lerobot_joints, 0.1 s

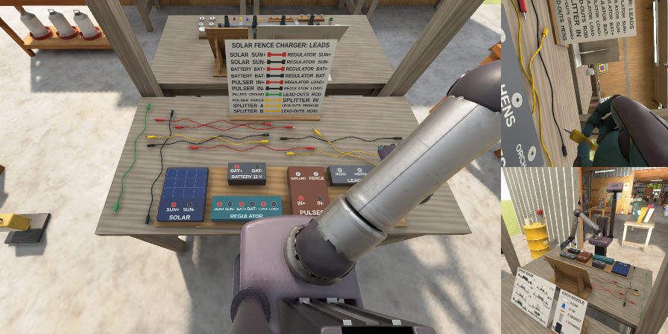R joints 49 47 -16 119 -53 -64 -26, 406 -368 967, 43 -56 -71, 89 38 23, 1, tips 17 35 106, 19 58 109, 7 45 63, -10 43 56, -22 42 51. Torso joints 776. Base. Head 0 62. Camera 6 152 1643, 47 0 -88, 0 -100 0
{"j1.pos": 48.8, "j2.pos": 47.1, "j3.pos": -15.6, "j4.pos": 118.8, "j5.pos": -53.4, "j6.pos": -63.6, "j7.pos": -26.2, "grip.pos": 1, "thumb_x.pos": 17.5, "thumb_y.pos": 35.3, "thumb_z.pos": 106.5, "index_x.pos": 18.7, "index_y.pos": 57.5, "index_z.pos": 108.7, "middle_x.pos": 6.7, "middle_y.pos": 44.7, "middle_z.pos": 62.6, "ring_x.pos": -9.7, "ring_y.pos": 43.1, "ring_z.pos": 55.7, "little_x.pos": -22.0, "little_y.pos": 41.7, "little_z.pos": 51.1, "t1.pos": 776.1, "forward.pos": 0.0, "left.pos": 0.0, "turn_left.pos": 0.0, "pan.pos": 0.0, "tilt.pos": 61.9}

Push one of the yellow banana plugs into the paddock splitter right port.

{"j1.pos": 55.7, "j2.pos": 46.2, "j3.pos": -24.8, "j4.pos": 120.0, "j5.pos": -76.5, "j6.pos": -75.2, "j7.pos": -37.6, "grip.pos": 0, "thumb_x.pos": 20.7, "thumb_y.pos": 58.9, "thumb_z.pos": 89.7, "index_x.pos": 23.6, "index_y.pos": 34.5, "index_z.pos": 89.8, "middle_x.pos": 6.7, "middle_y.pos": 44.8, "middle_z.pos": 62.6, "ring_x.pos": -9.8, "ring_y.pos": 43.3, "ring_z.pos": 55.6, "little_x.pos": -21.6, "little_y.pos": 41.7, "little_z.pos": 51.1, "t1.pos": 776.1, "forward.pos": 0.0, "left.pos": 0.0, "turn_left.pos": 0.0, "pan.pos": 0.0, "tilt.pos": 61.9}
